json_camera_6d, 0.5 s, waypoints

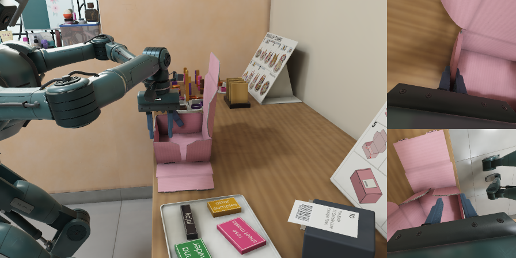R -92 12 973, 3 94 35, -100 6 -8, 41. L -48 -24 1205, 52 78 34, 7 36 -93, 9. Base. Camera 1259, -3 -93 -36
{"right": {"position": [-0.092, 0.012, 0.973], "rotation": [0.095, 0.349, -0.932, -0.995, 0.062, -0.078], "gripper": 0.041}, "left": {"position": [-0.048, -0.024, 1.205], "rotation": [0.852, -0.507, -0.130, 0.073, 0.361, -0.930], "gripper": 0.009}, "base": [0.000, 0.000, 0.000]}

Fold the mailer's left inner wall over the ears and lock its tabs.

{"right": {"position": [-0.091, 0.013, 0.974], "rotation": [0.094, 0.351, -0.932, -0.995, 0.066, -0.075], "gripper": 0.041}, "left": {"position": [-0.047, 0.006, 1.219], "rotation": [0.855, -0.503, -0.126, 0.076, 0.361, -0.929], "gripper": 0.007}, "base": [0.000, 0.000, -0.001]}
